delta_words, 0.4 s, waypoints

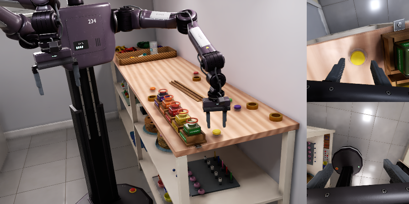R -338 278 929, 0 100 0, -87 0 -50, 110. L 218 587 1161, -1 100 0, -100 -1 5, 55. Base. Camera 639, -4 36 93, 100 10 0

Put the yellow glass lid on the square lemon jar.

R right 0 tipaway 0 L down 27 tipaway 0 B499499500
